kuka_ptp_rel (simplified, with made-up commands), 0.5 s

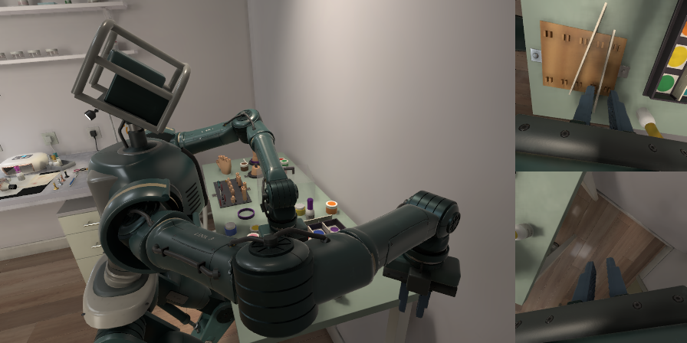R joints 117 59 -122 84 -76 83 -26, 496 -403 118, 0 1 -100, 71 -70 -1, 18. L joints 107 -18 -106 82 -70 73 1, 323 -174 75, 0 0 -100, 100 -6 0, 22. Torso joints 294. Base. Camera 145 -714 596, 21 89 -41, 96 -26 -7

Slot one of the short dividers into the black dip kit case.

R: PTP_REL {A1 0.14, A2 0.12, A3 -0.05, A4 0.20, A5 -0.03, A6 0.04, A7 0.07}
L: PTP_REL {A1 -3.72, A2 -1.25, A3 -3.82, A4 -0.72, A5 -2.73, A6 -3.38, A7 0.53}
L: GRIP(13.9)
